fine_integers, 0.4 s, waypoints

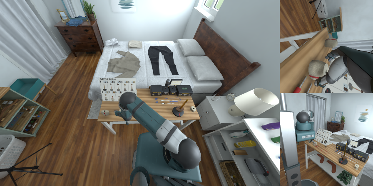R 407 443 55, 59 2 -81, -3 100 0, 79, tips 15 0 125, 21 94 125, 4 94 126. Base. Head 7 55. Camera 12 182 1019, 58 7 -81, 12 -99 0
40735,44266,5524,-337,25130,102,7864,1472,20,12453,2122,9362,12549,376,9406,12584,0,0,0,1218,9520

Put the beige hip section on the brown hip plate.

42594,44242,2845,1,25162,-25,7892,1470,34,12453,2117,9376,12546,375,9401,12589,-9,0,-3,1210,9519
